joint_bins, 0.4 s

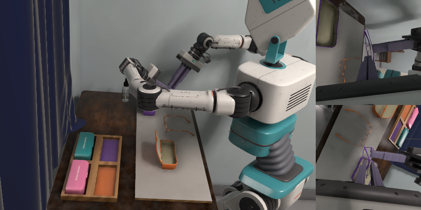R joints 94 21 -85 95 -88 62 -86, 497 81 184, 19 52 -83, 29 78 56, 14. L joints 85 46 -88 76 -38 81 4, 476 122 167, -28 -77 -57, -20 -54 82, 2. Torso joints 271. Base. Camera -542 1287 940, 60 -64 -48, -69 -71 10

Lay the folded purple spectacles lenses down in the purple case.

126 126 127 126 126 126 128 28 128 128 128 128 128 128 128 1 128 128 128 128
